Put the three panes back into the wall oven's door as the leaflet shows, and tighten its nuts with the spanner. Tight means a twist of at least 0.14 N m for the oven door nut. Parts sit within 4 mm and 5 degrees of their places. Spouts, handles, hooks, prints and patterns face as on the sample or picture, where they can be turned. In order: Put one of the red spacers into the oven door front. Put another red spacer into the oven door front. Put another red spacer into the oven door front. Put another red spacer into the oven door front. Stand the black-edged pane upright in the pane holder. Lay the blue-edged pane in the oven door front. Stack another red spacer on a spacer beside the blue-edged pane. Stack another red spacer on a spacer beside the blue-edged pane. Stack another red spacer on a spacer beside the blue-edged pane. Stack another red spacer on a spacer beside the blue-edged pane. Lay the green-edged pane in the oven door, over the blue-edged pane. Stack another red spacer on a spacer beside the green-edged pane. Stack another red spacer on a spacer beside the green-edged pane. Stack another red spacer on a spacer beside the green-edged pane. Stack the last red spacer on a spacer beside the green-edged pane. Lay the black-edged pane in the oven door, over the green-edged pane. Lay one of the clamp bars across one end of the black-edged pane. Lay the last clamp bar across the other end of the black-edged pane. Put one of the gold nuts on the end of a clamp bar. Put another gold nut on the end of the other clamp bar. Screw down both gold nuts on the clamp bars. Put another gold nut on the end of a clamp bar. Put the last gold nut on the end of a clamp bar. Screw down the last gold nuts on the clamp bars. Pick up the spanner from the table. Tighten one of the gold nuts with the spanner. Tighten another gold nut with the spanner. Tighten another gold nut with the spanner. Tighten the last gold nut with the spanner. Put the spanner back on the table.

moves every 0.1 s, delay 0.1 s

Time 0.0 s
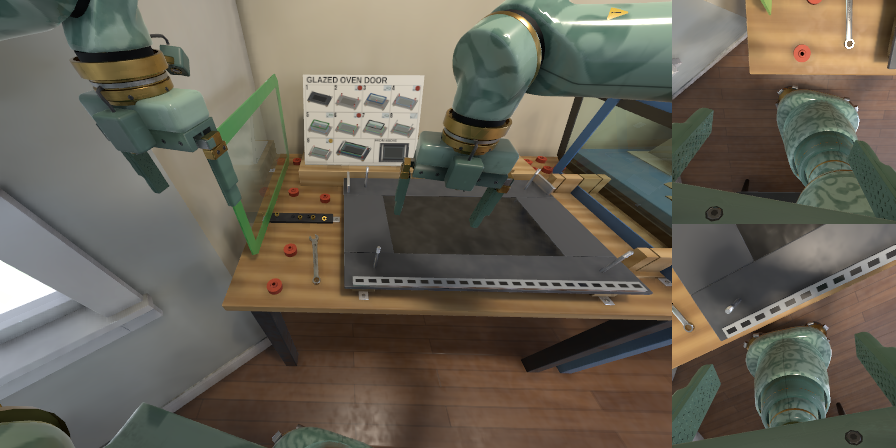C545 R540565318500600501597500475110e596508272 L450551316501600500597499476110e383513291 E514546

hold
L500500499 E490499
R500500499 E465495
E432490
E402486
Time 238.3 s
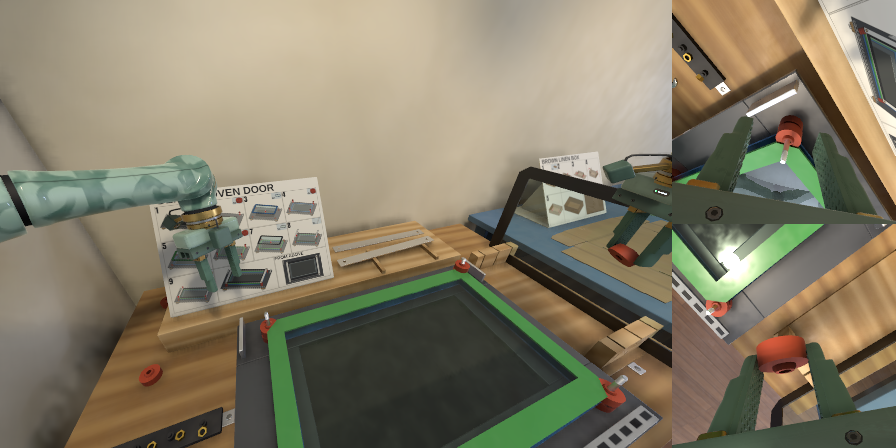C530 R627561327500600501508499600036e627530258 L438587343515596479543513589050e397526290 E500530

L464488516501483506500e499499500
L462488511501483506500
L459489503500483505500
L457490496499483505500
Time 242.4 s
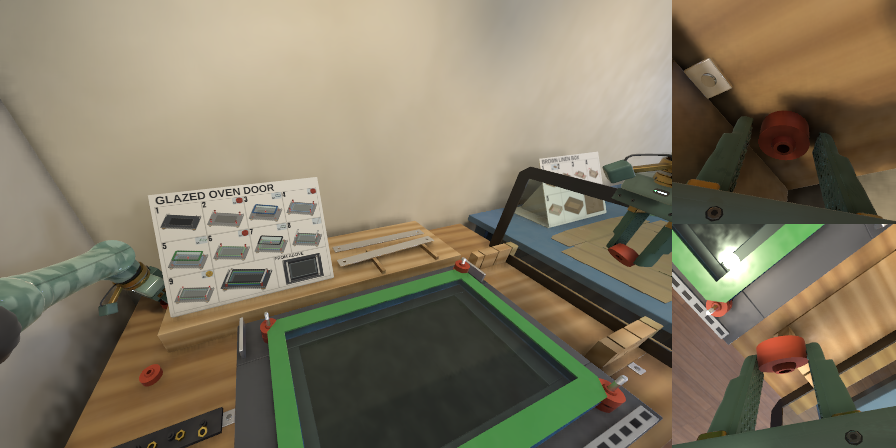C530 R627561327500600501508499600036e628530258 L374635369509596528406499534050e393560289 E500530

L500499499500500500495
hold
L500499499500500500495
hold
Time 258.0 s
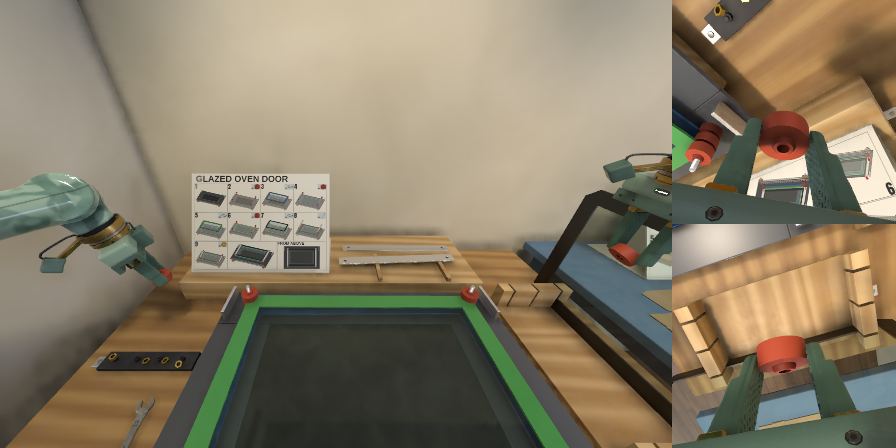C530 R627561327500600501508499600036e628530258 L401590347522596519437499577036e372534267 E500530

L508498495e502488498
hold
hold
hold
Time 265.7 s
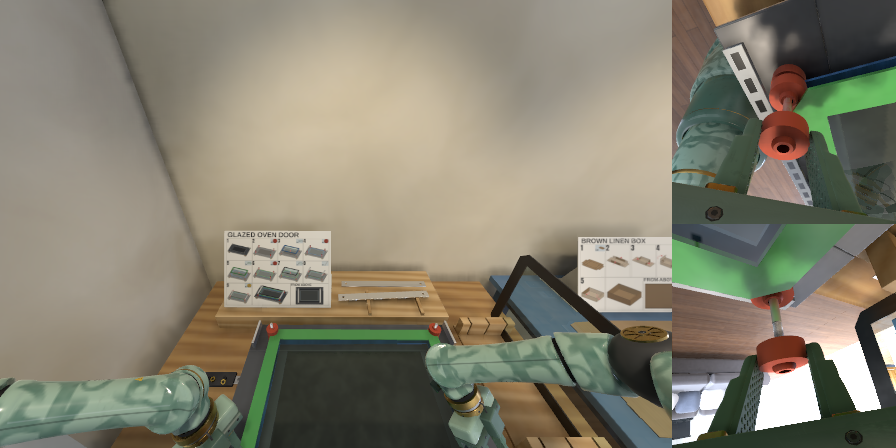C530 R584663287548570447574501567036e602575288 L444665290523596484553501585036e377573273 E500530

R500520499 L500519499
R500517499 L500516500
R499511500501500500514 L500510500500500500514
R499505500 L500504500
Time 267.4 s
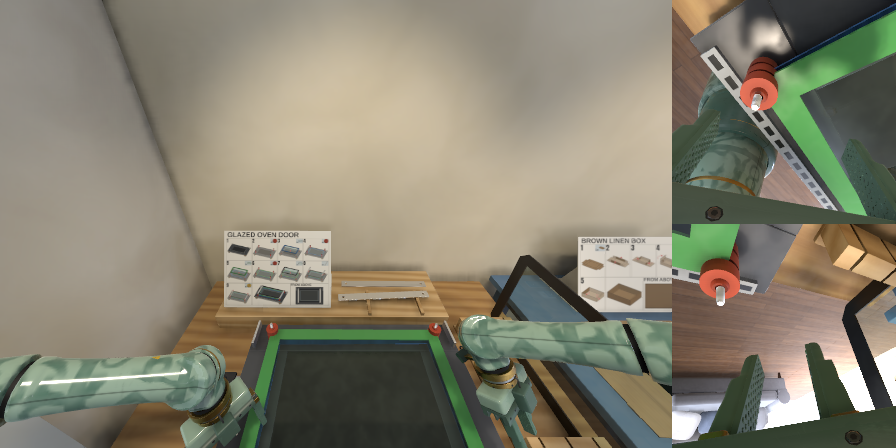C530 R596647294536580451582499557032e615563281 L449657297516598486570498571100e380571278 E500530

R535472520510511506500 L512494517505516504500
R535472521510511505500 L512494517505516503500
R536472522510510504500 L513493518505517503500e517495518
R536472522510510504500 L513493518505516503500e516494517
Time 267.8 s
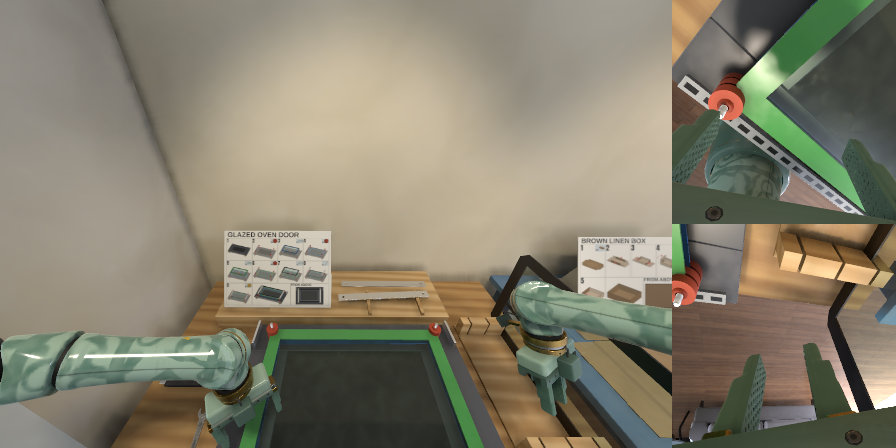C530 R612635304520589459591498542032e626554268 L455655305508599490586498551100e387570286 E500530

R535472522511511504500 L512493517505516502500
R536471522511511504500 L512493518505516502500
R536471521511510503500 L513493518505516502500
R536472522511510502500 L514493518506516501500
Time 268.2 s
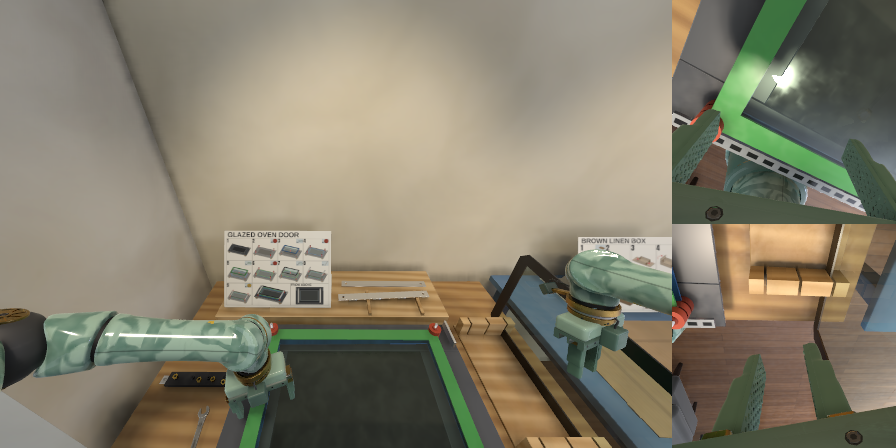C530 R628622313508596472596499526032e631550260 L461652313503600496596498527100e395568293 E500530

R536472523511510502500 L513493517506516501500
R536470523512511502500 L513493518506517501500
R535472522512511501500 L513493518506516500500
R534475521511510501500 L514493518506516499500
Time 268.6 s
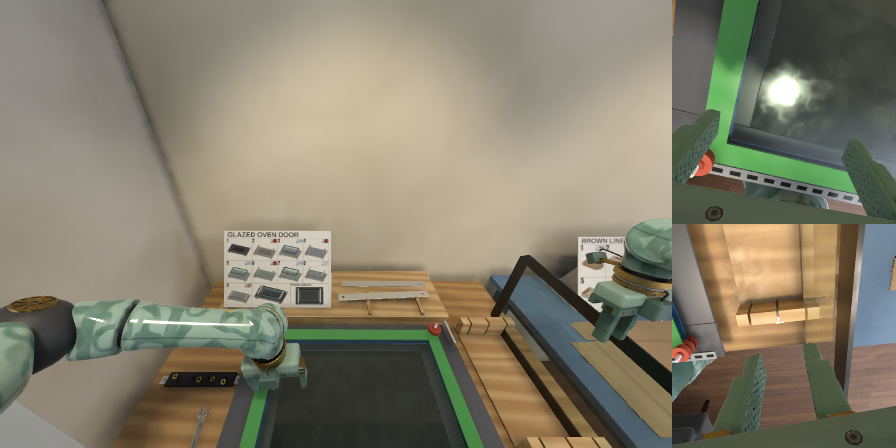C530 R644609323502599489600500510032e631547258 L467649321502600504600498502100e401567297 E500530

R530480518509508501500 L513493518506516499500
R519494513506505500500 L514493518506516499500
R509507506503503500500 L514493518506516499500
R503508502 L515493518506516499500
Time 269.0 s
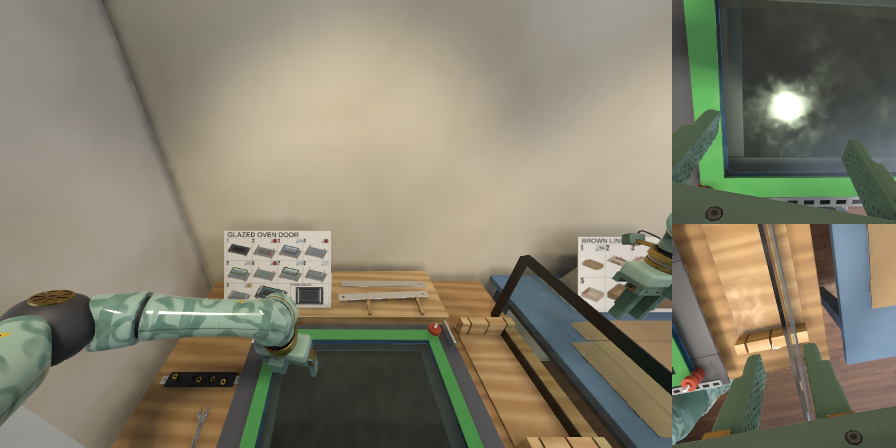C530 R656604330499600500600501499032e630546262 L473646329505599512597498477100e405567299 E500530

L514493517506516499500
L514492517506517498500
L514492517506516498500
L513494516505514498500
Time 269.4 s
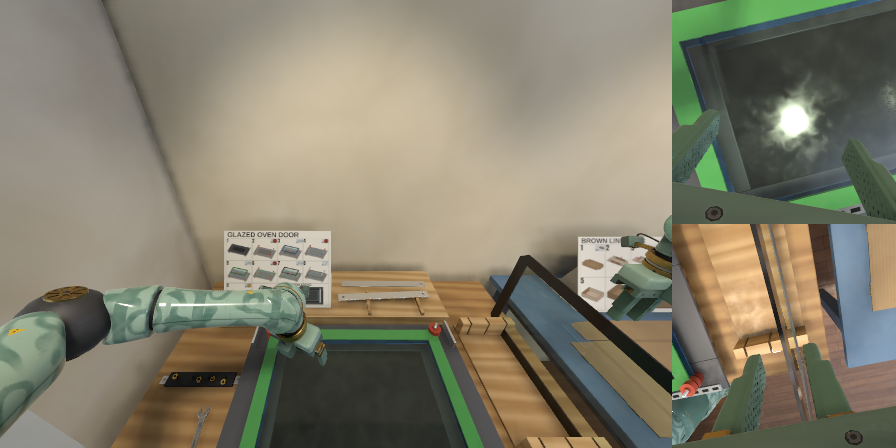C530 R656605330499600501600501498032e630547263 L479642337511598519588499453100e409567301 E500530

L512495514504513499500
L509495510503510499500
L505496506503506499500
L502498502
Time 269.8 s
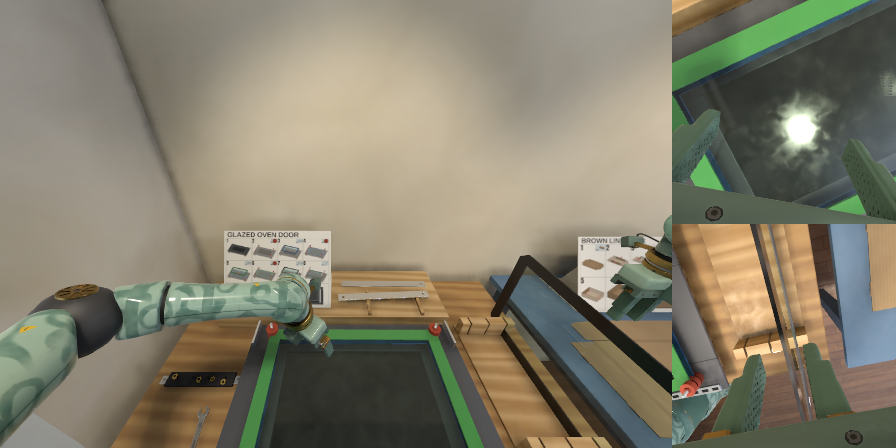C530 R656605330499600501600501499032e630547262 L484640342516596521578501438100e412567302 E500530

L501500500500501500500
L500500500
hold
R500501500
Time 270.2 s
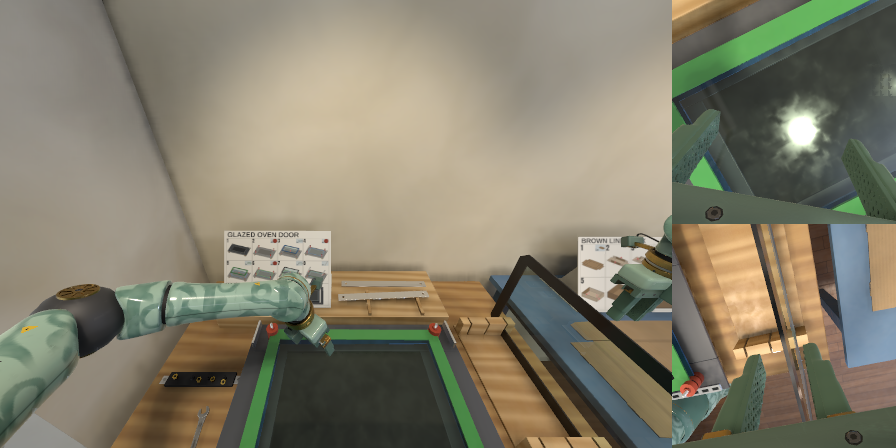C530 R656605330499600501600501499032e630547262 L484640343517596522577501437100e412567302 E500530

R499508500
R499516500501500499500
R500523500
R501527500
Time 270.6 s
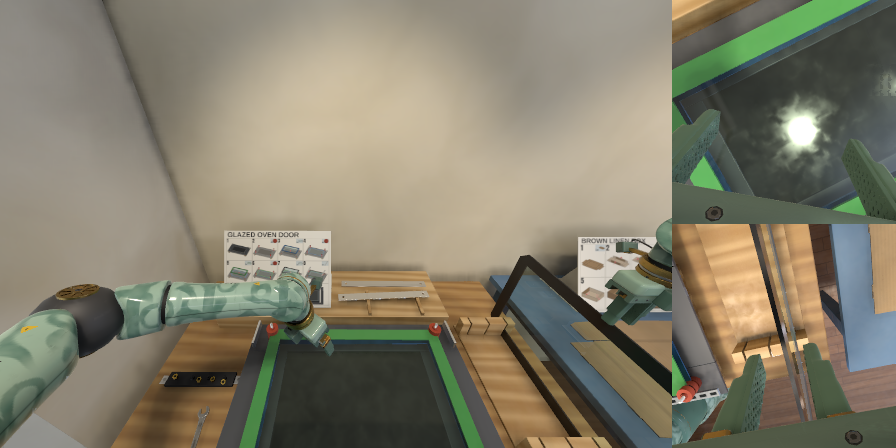C530 R656610330500600501600500499032e630548263 L484640343517596522577501437100e412567302 E500530

R500530500
R500529500
R500523499
R500517499
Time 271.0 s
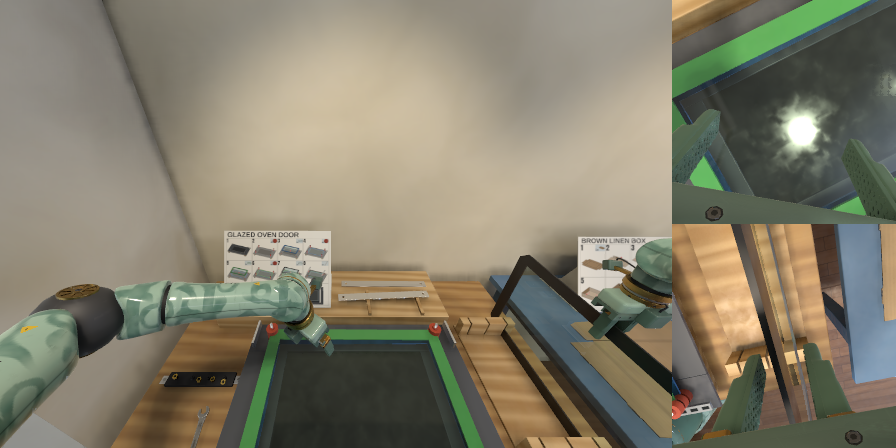C530 R656623330500600501600500499032e628553264 L484640343517596522577501437100e412567302 E500530

R500509499
R499502500
R499499500
R499499500500500500468
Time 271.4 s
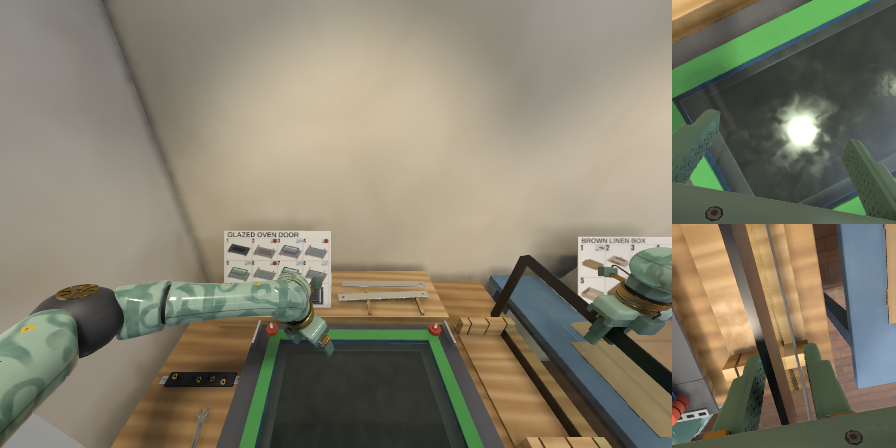C530 R656627330500600501600500498032e628555265 L484640343517596522577501437100e412567302 E500530

hold
hold
hold
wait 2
R500492499
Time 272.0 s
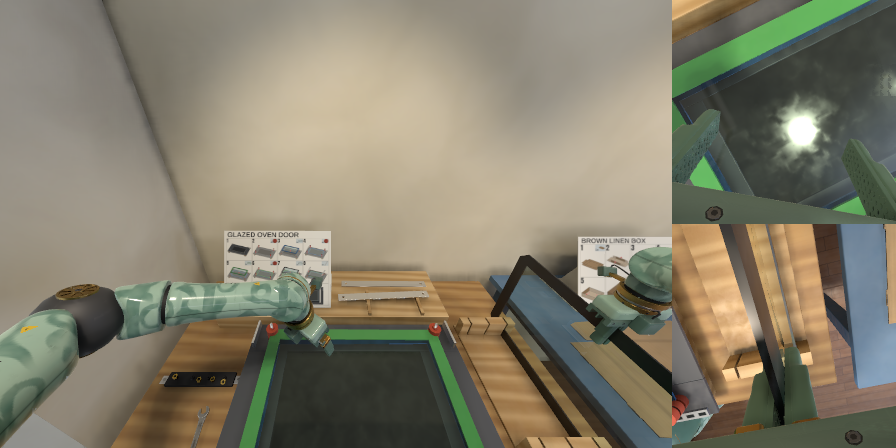C530 R656627330500600501600500499004e628555265 L484640343517596522577501437100e412567302 E500530

R500483499
R500472500
R498465500
R498457500
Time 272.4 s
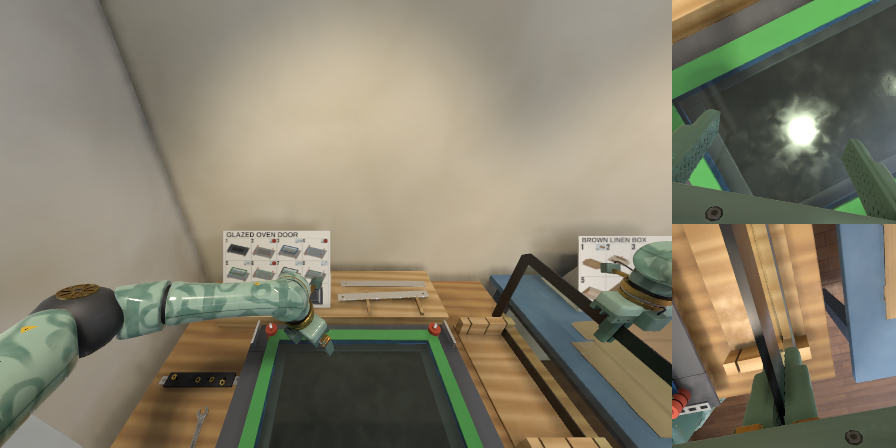C530 R655623330499600499600501498004e627553264 L484640343516596522577501437100e411567302 E500530

R499458500
R499463500
R499464498
R499459492e507485487
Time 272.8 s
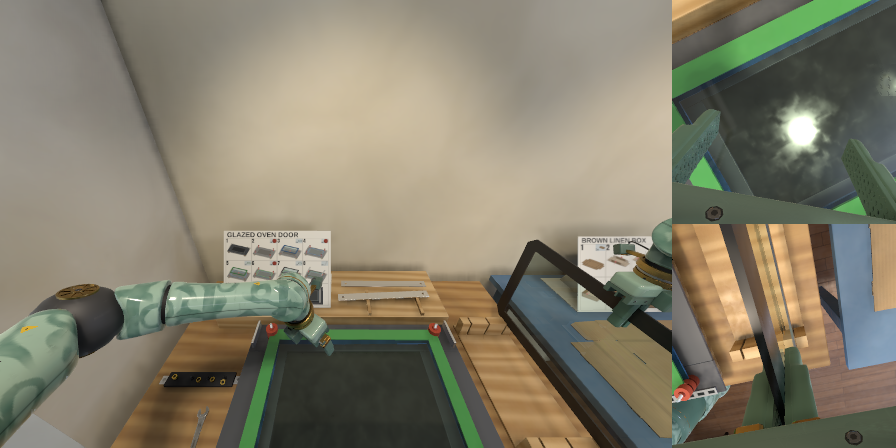C530 R655609330500600499600500499004e629548263 L484640343516596522577501437100e411567302 E500530

R498454488e507485484
R493450488502497500500e507488484
R487451492503494499500e504489485
R474464505504489499500e502492494
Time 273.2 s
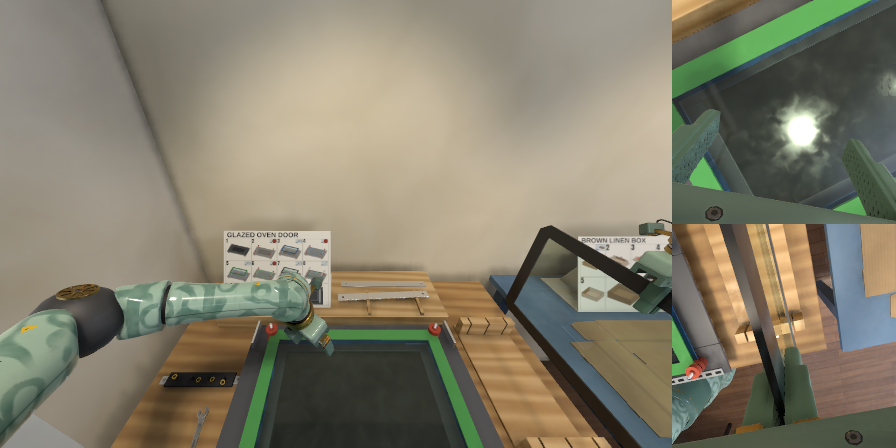C530 R655593325499600497600501499004e631543258 L484640343516596522577501437100e411567302 E500530

R462481518505485500500e498495503
R454489523503482501500e495497513
R453492522498483501500e489494522
R455494521497484500500e487494526
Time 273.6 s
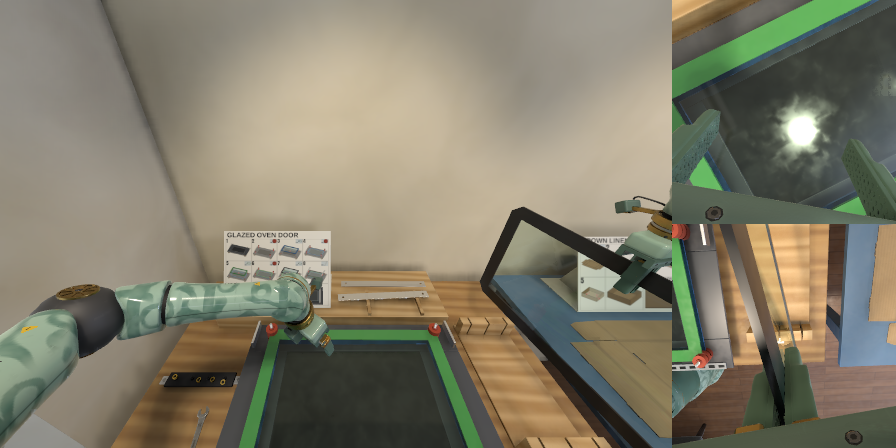C530 R641585331500600504598499520004e631541258 L484641343516596522577501437100e412567302 E500530

R456492523501483500500e488498522
R459492521503484500500e489499518
R464492515499487501500e487496519
R474493510498491500500e488495518
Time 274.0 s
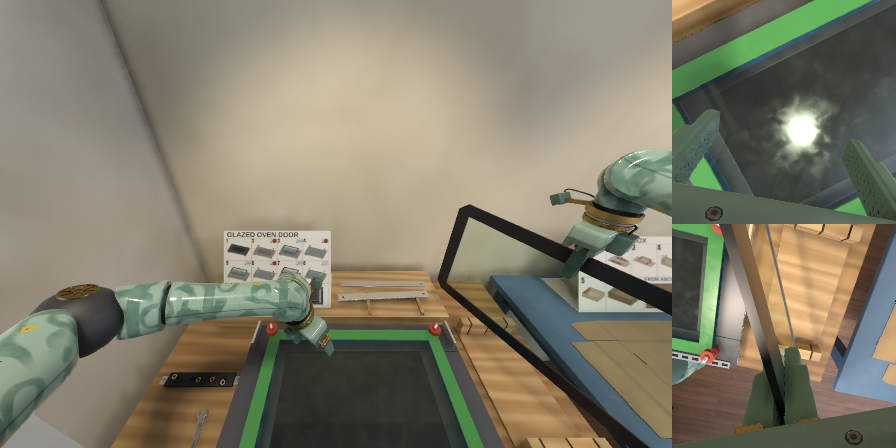C530 R623585342500600503589499545004e626540268 L484640343516596522577501437100e412567302 E500530

R483492509501494499500e493496508
R491492504e498498501
Re498498502
hold
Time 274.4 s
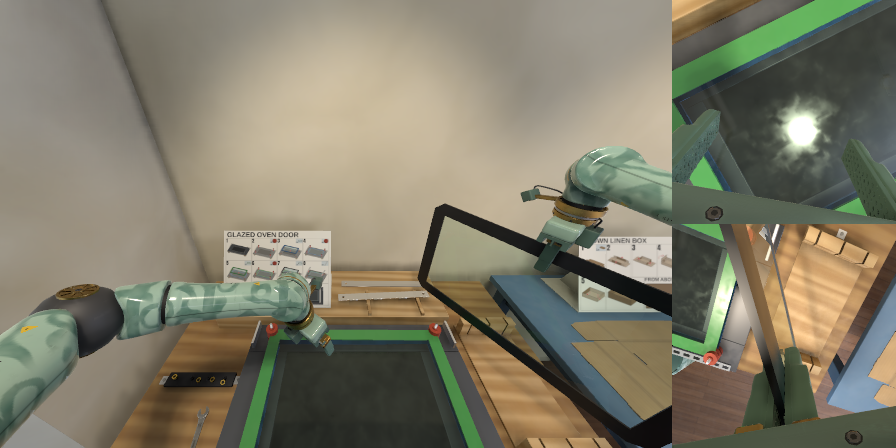C530 R614584346499600503584499555004e623540273 L484640343517596522577501437100e412567301 E500530

hold
hold
hold
B497500504
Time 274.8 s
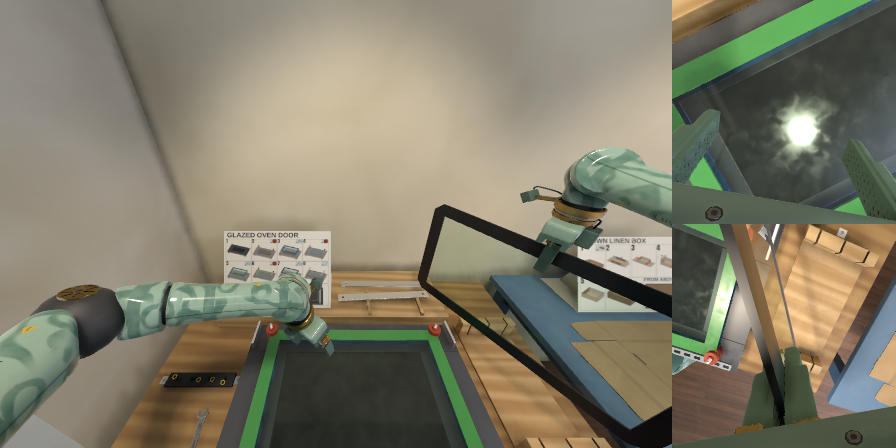C530 R614585346499600502584499554004e623540273 L484641343517596522577501437100e412567302 E500530

B488501515
B476502531
B463502546
B454502557
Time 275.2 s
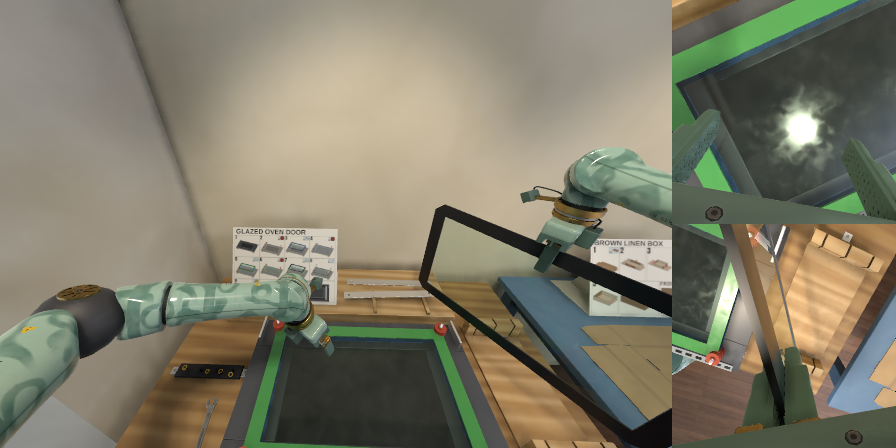C530 R615586346500600502584499554004e622540272 L484641342516596521577501437100e411567300 E500530

B449502564
B447502567
B448502565
B453502559
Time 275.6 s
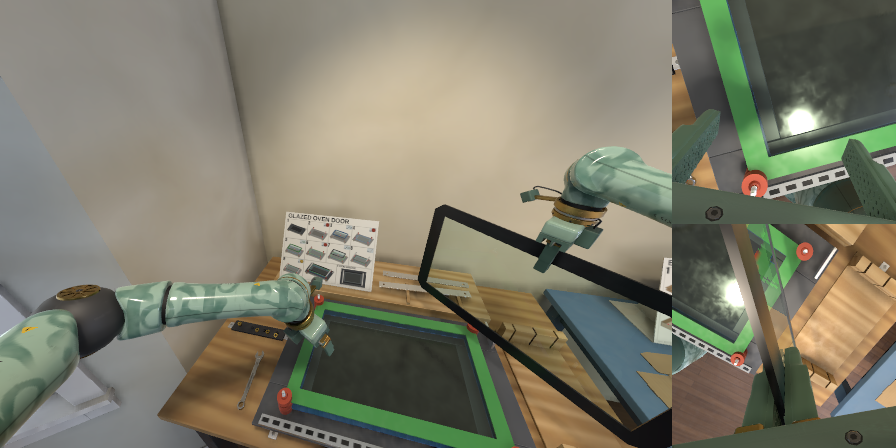C530 R615585346500600503584499554004e623540273 L484641343517596522577501437100e412567302 E500530

B461502549
B472502536
B485501520
hold
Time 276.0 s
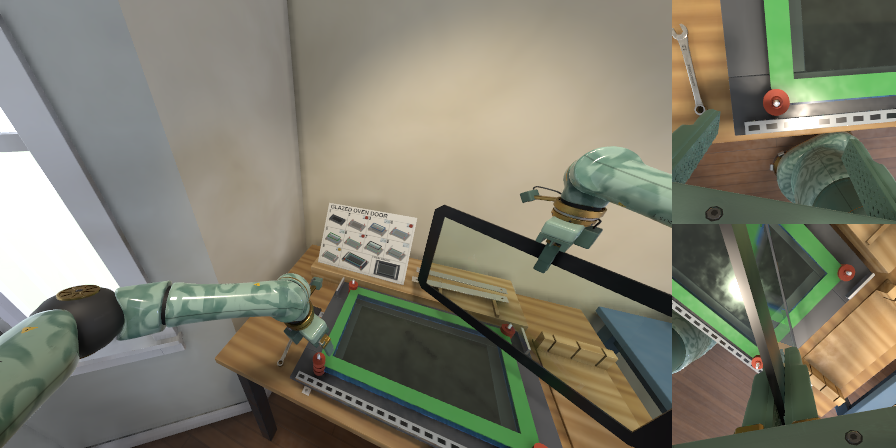C530 R614584346499600503584499554004e623540274 L485641343517596522577501437100e412568303 E500530

L500500501500500500500
L500500500
hold
hold
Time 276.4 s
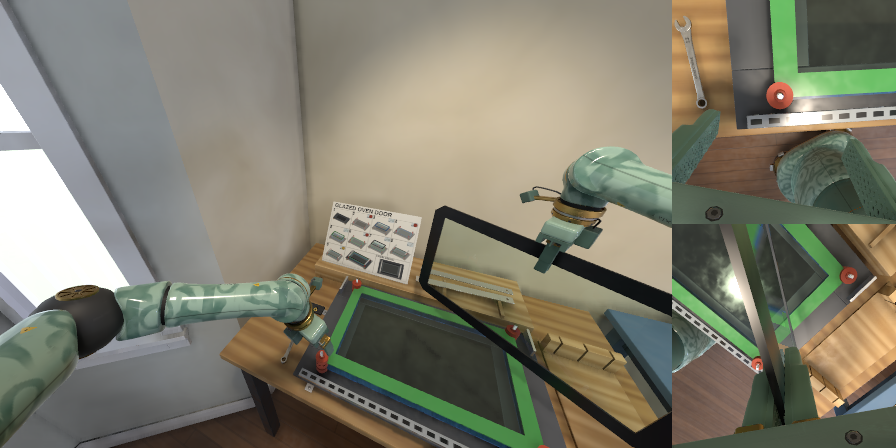C530 R615585346500600502584499554004e622540273 L484641342517596522577501437100e411567301 E500530

hold
hold
hold
hold
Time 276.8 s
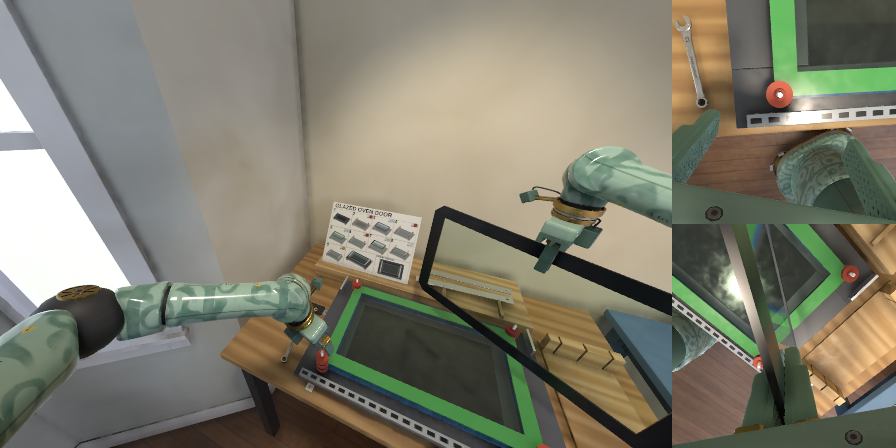C530 R615585346500600501584499554004e622540274 L484641343517596522577501437100e412567302 E500530

L498498498
R495492501502498500500 L499499498
R488493505503495500500
R479493508501493501500
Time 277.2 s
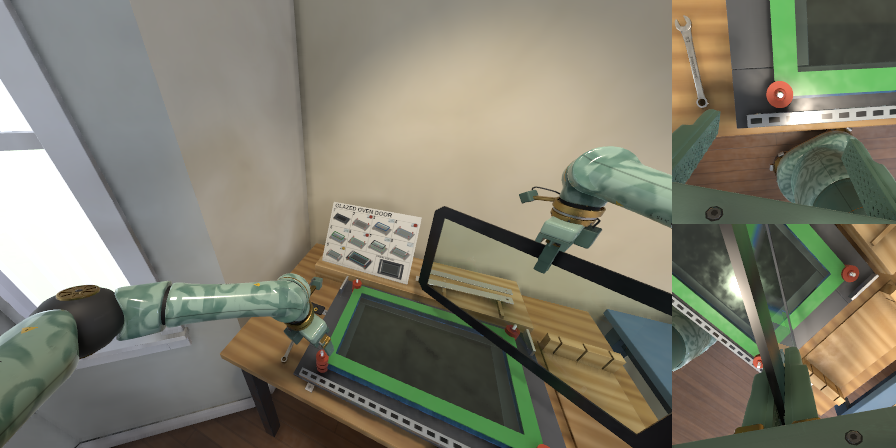C530 R614585346500600502584499555004e622540274 L484641343517596522577501437100e412567302 E500530

R470494512498489500500
R461494519500485499500
R456494522502483500500
R455494520500483501500
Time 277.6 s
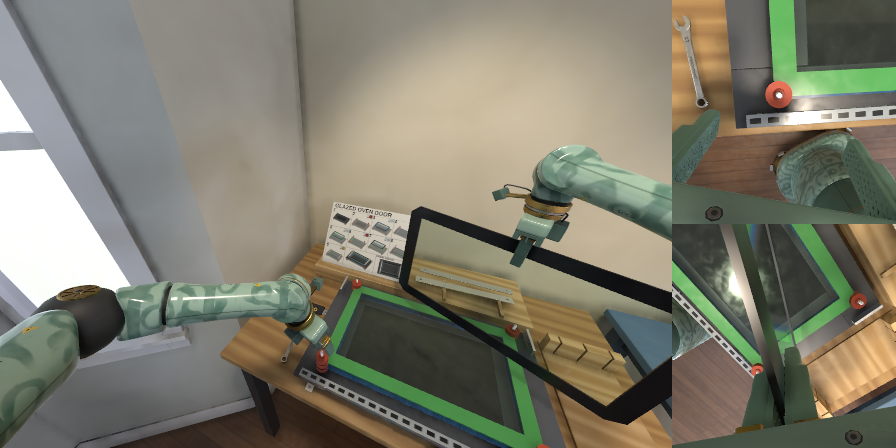C530 R602585353500600502573498569004e616540281 L485641343517596522577501437100e412568302 E500530

R456495519499484500500
R459494520502485498500
R464494518504487497500
R473494513505490496500
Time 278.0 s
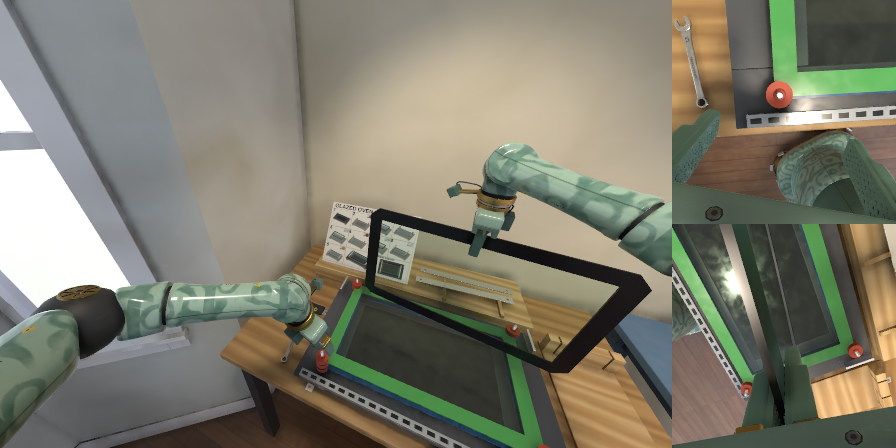C530 R584586363500600503552498585004e604541293 L485641343517596522577501437100e412568302 E500530

R482493509507493496500
R490492506511496494500
R496493502514499493500
R500495497514501493500
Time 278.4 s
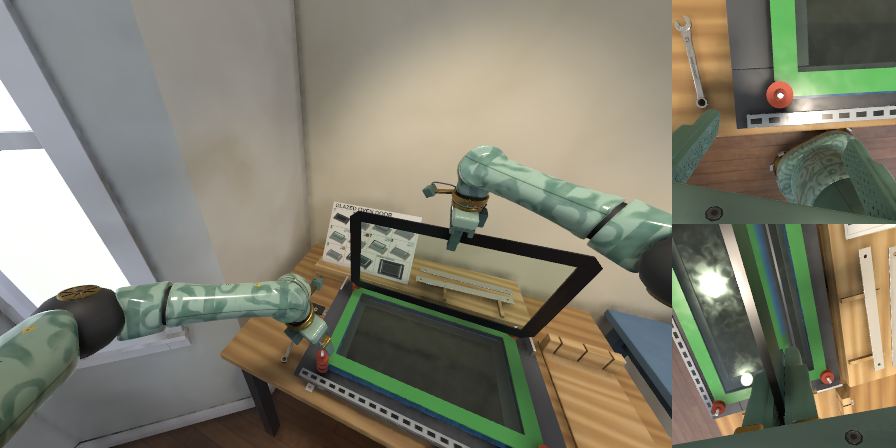C530 R575586370506598517540482590004e601543295 L485641342517596522577501437100e412567301 E500530

R499497491514501493500
R495501484516500492500
R491507477517499492500
R488511471516499493500
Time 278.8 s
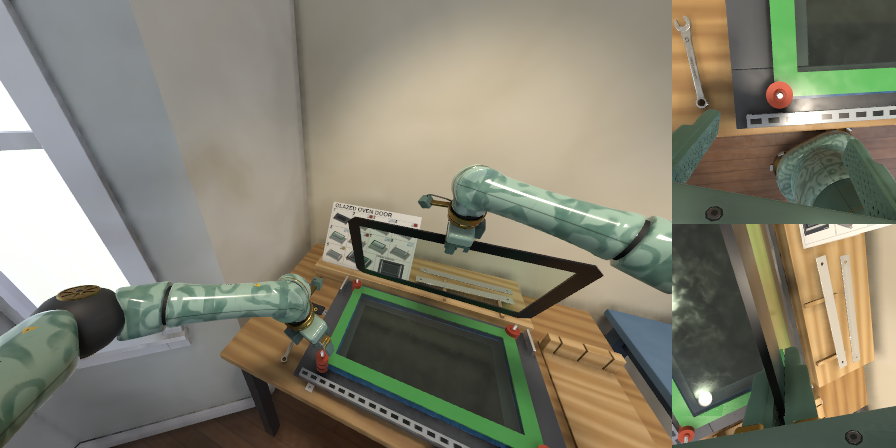C530 R574589367517590540538457582004e609546289 L485641342517596522577501437100e412568301 E500530

R487514468515499493500
R488515469516499491500
R488517471517498491500
R489520473518498491500
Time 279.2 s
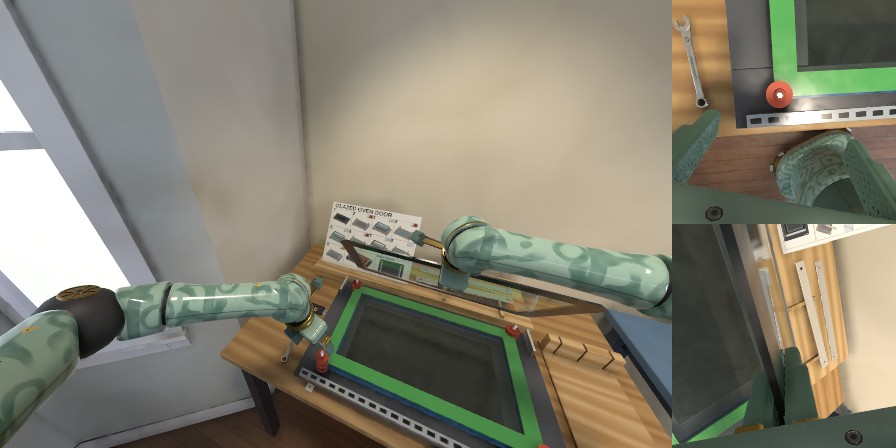C530 R568598355526577559533436569004e614552284 L485641343517596522577501437100e412568302 E500530

R489523476519499491500e494524501
R490525477519500490500
R491525479519499490500
R490526481519497491500
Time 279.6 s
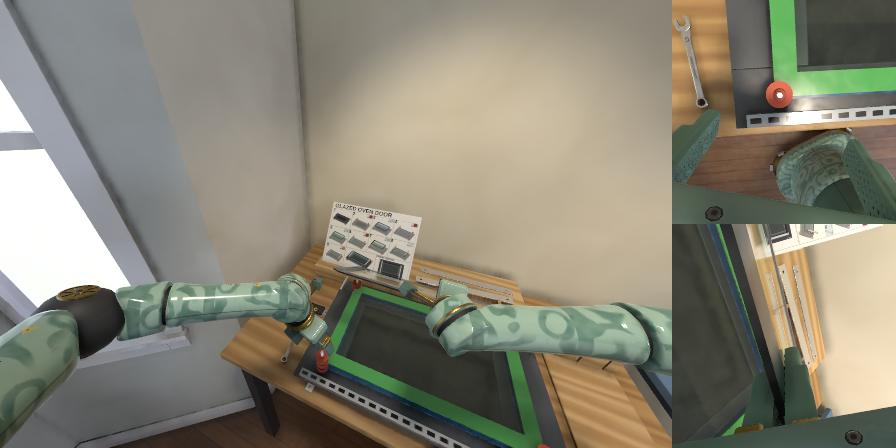C530 R564611345535557574525418551004e612563284 L485641343517596522577501437100e412568302 E500530

R492527483519498491500
R496527486518502490500e479539498
R497528491517502490500e478536497
R495527493517497492500e481530495
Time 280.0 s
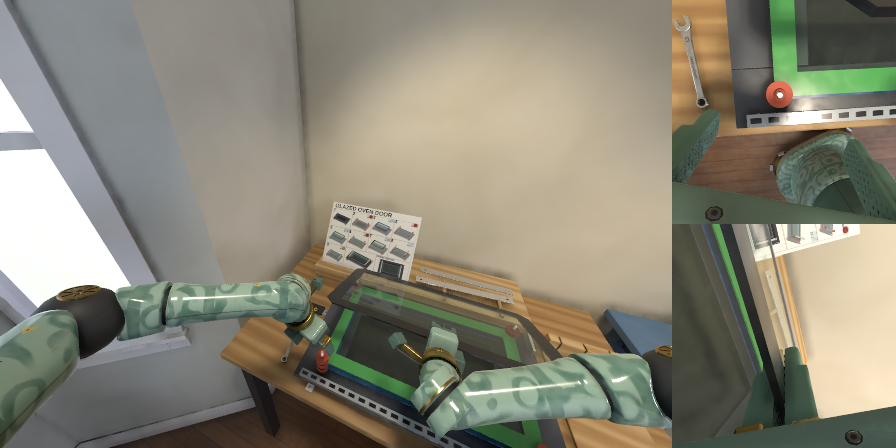C530 R561626338540537584517407533004e605579282 L485641343517596522577501437100e412568302 E500530

R497526494518497491500e480530493
R500525494518503489500e474538489
R499526493517503490500e472537487
R497523493516497492500e476527489
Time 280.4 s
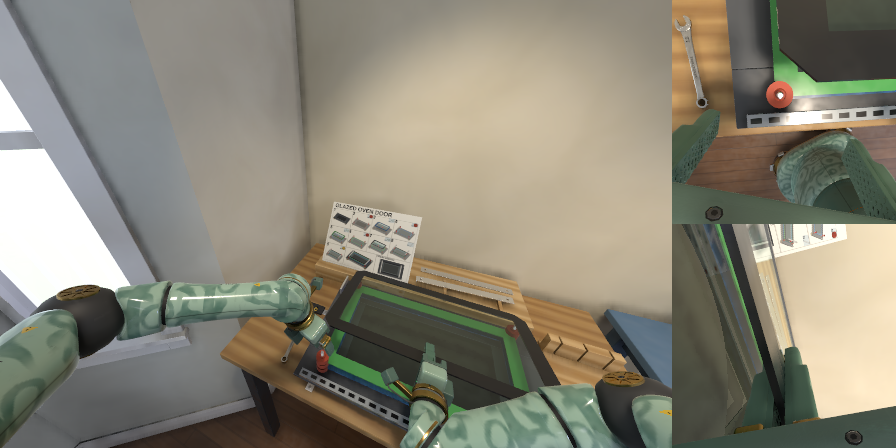C530 R560641335542519589509402517004e596592280 L485641343517596522577501437100e412567302 E500530

R497514496514496493500
R501504499512501492500
R502497500510503494500
hold
